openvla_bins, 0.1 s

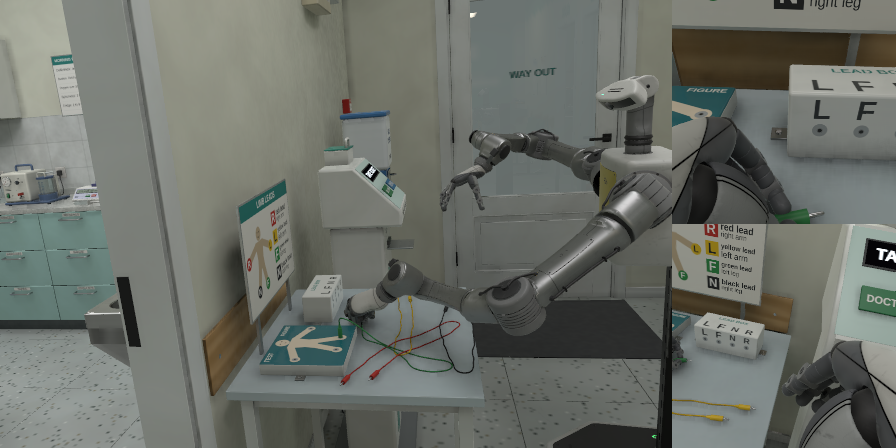R 423 -59 1749, -6 98 -18, -95 0 31, 104, tips 9 -10 133, 25 112 135, 6 113 135, -11 113 131. L 73 283 1570, -1 67 74, 99 -11 11, 0, tips 18 -40 122, 19 -60 122, 7 -47 75, -11 -43 67. Base. Camera 652, -8 -97 -23

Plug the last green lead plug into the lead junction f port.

128 128 128 128 128 128 255 128 128 128 128 128 128 128 128 128 128 128 128 128 122 127 128 128 128 0 128 130 129 128 126 129 128 128 127 128 128 127 128 128 128
